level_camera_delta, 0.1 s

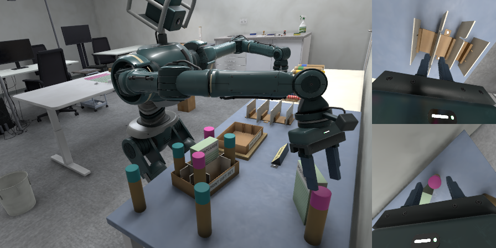R 273 341 416, 14 94 -30, -91 0 -42, 59. L 439 398 1149, 0 100 -1, -84 0 54, 24. Base. Camera 527, -3 41 91, 100 8 0

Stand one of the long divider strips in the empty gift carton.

R500500500500500500500 L501507501500505500500 B500500500
